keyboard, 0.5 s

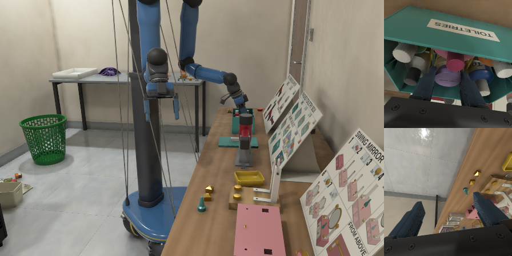R -110 325 1113, 9 90 -42, 97 2 24, 94. L 294 499 1708, 42 91 -4, 12 -1 99, 46. Base. Camera 1336, 0 31 95, 100 1 0

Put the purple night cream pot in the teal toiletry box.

L> z15
